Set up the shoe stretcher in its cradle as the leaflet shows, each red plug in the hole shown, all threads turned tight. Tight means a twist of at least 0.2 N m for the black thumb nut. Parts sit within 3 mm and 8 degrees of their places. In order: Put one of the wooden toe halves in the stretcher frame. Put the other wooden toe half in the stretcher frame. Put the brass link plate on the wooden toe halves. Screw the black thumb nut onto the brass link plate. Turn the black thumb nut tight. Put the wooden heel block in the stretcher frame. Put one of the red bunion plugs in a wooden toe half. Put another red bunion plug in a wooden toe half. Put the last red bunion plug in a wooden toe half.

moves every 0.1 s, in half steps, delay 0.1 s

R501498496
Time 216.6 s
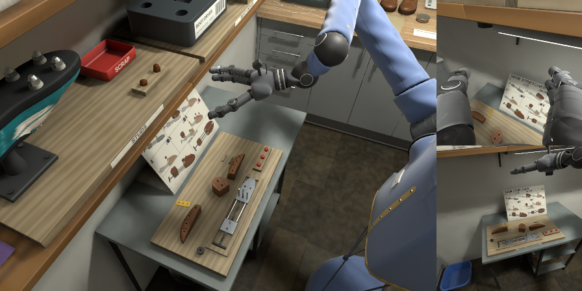C548 R493663450403525503502496600152t500408677i515590678m485590678e610632549

B496502500
B487509500
B476517500
B466523499
B458528499
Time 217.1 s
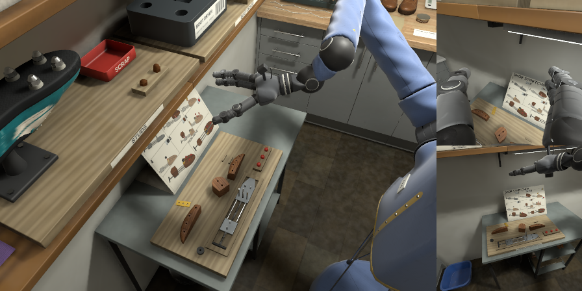C548 R498663443403525503502496600152t500408677i515590678m485590678e614632543

B453532499
B453532499
B457529500
B464525500
B473519499
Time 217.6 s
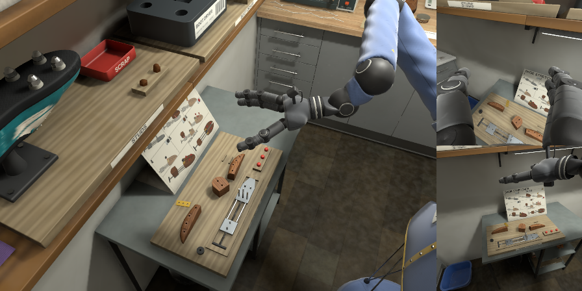C548 R514662418403525503502496600152t500408677i515590678m485590678e630632519

B485510499
hold
hold
hold
hold
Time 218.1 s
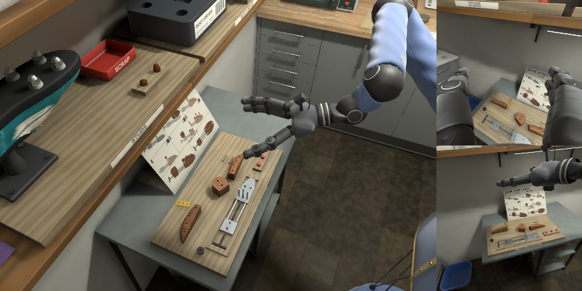C548 R517663414403525503503497600152t500408677i515590678m485590678e635633512

hold
hold
hold
hold
R497504495497502497500t500508500i500492500m500492500
